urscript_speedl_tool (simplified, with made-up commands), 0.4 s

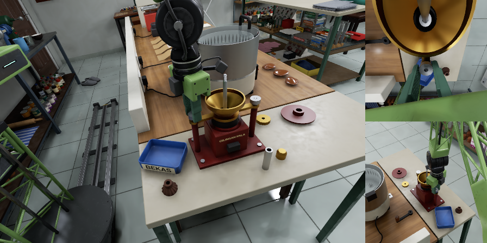R -13 318 412, 0 100 0, 46 0 -89, 28. Base. Camera 461, -8 62 78, 99 13 0

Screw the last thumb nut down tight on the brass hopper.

speedl(in_tool([0.000, 0.000, 0.000, 0.00, 0.00, 0.75]), a=5)
rq_move(206)
set_base([0.000, 0.000, 0.000])
